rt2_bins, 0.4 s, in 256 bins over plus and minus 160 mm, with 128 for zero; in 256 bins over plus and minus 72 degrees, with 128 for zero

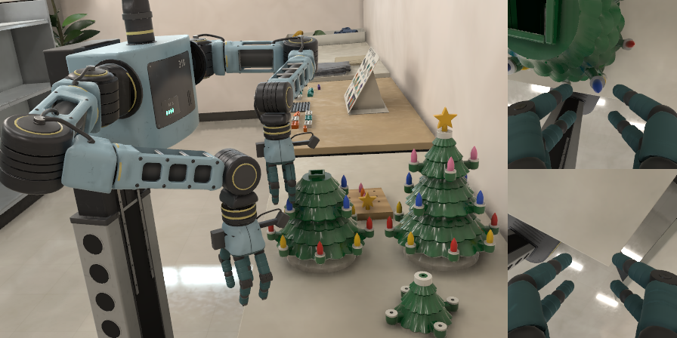R 372 -302 899, -1 0 -100, 68 -73 0, 45, tips 19 -31 131, 19 30 131, -19 30 130, -19 -31 131. L 357 -2 956, 0 0 -100, 39 -92 0, 45, tips 19 31 131, 19 -30 131, -19 -28 131, -19 28 131. Base. Camera 689 -1044 1406, -33 88 -33, 94 32 -9

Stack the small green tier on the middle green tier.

0 128 128 127 128 128 127 152 128 128 128 128 128 128 128 128 128 128 128 128 130 197 156 128 128 94 151 128 128 128 128 128 128 128 128 128 128 128 128 128 128 128
